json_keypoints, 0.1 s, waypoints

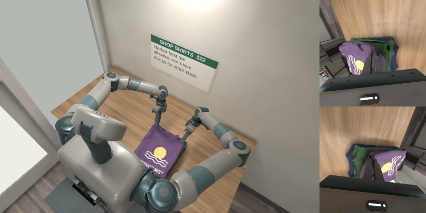R 553 -118 180, -41 14 -90, -91 0 41, 6. L 554 101 181, -41 -14 -90, 91 -1 -41, 5. Base. Camera -72 -304 1319, 53 33 -78, 57 -82 4
{"right": {"points": [602.0, -134.9, 287.9, 564.8, -117.6, 174.4, 541.1, -117.7, 185.1]}, "left": {"points": [602.8, 117.6, 288.9, 565.3, 101.0, 175.5, 542.4, 101.2, 185.7]}, "base": [0.0, 0.0, 0.000]}

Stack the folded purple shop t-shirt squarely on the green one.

{"right": {"points": [610.5, -134.3, 274.3, 570.6, -117.1, 161.7, 547.3, -117.1, 172.9]}, "left": {"points": [611.4, 117.9, 275.0, 568.8, 101.4, 163.5, 550.8, 101.6, 172.2]}, "base": [-0.4, 0.5, 0.000]}
